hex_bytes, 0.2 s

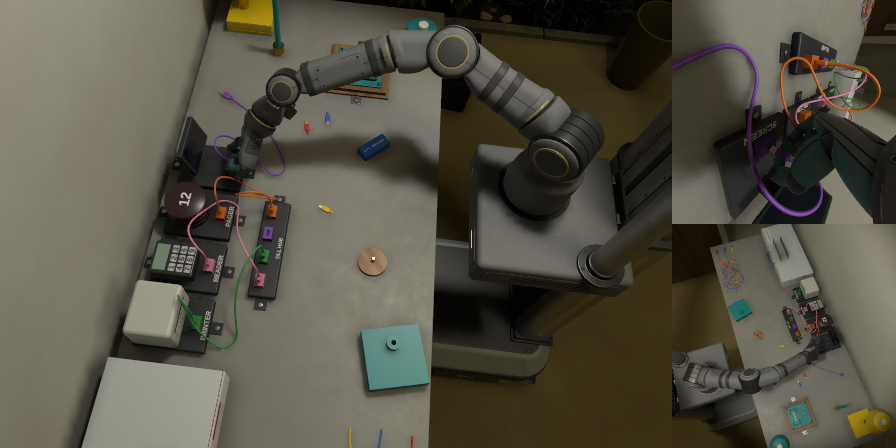R -189 1003 635, -73 66 17, 2 27 -96, 1, tips 15 29 91, 15 48 92, 5 37 53. Base. Camera 1047, 4 90 44, 100 -4 0

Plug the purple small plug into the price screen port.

80980880A805811808FFF800800800800800800800800800800800800
